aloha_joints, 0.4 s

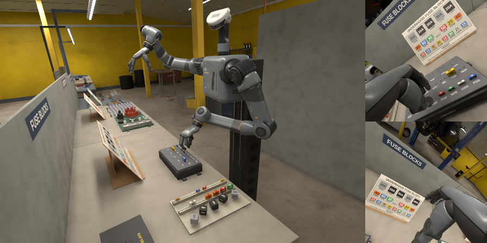R joints 70 71 -27 109 -104 101 -133, 505 -161 547, 0 0 -100, 100 0 0, 96, tips 17 -13 122, 29 106 123, 6 107 125, -18 107 121. L joints -19 22 -63 121 -48 -83 78, 317 54 108, 10 2 -99, -95 -31 -10, 16, tips 17 -30 123, 25 -63 125, 6 -63 125, -13 -42 62. Torso joints 804. Base. Camera 586 1027 626, -24 -91 -33, -96 28 -6
[-0.334, 0.379, -1.097, 2.118, -0.840, -1.450, 1.365, 0.17, 0.017, -0.030, 0.123, 0.025, -0.063, 0.125, 0.006, -0.063, 0.125, -0.013, -0.042, 0.062, 1.230, 1.241, -0.474, 1.907, -1.823, 1.758, -2.325, 1.00, 0.017, -0.013, 0.122, 0.029, 0.106, 0.123, 0.006, 0.107, 0.125, -0.018, 0.107, 0.121, 0.804, 0.000, 0.000, 0.000]

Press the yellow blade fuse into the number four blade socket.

[-0.502, 0.397, -0.984, 2.194, -0.923, -1.602, 1.590, 0.16, 0.017, -0.031, 0.124, 0.025, -0.063, 0.125, 0.006, -0.063, 0.125, -0.013, -0.040, 0.067, 1.227, 1.242, -0.473, 1.909, -1.823, 1.756, -2.325, 1.00, 0.017, -0.013, 0.122, 0.029, 0.106, 0.124, 0.006, 0.107, 0.125, -0.018, 0.107, 0.121, 0.804, 0.000, 0.000, 0.000]
